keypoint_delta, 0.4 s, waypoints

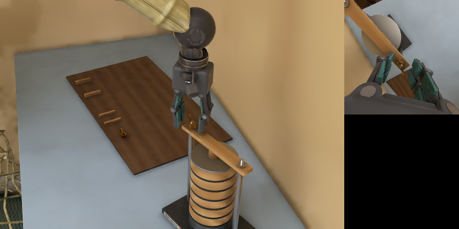R 44 646 885, -1 100 0, -94 -1 34, 48. Base. Camera 942, 0 58 81, 100 0 0

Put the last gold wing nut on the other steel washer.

R500478502482500506516500493 B500500500
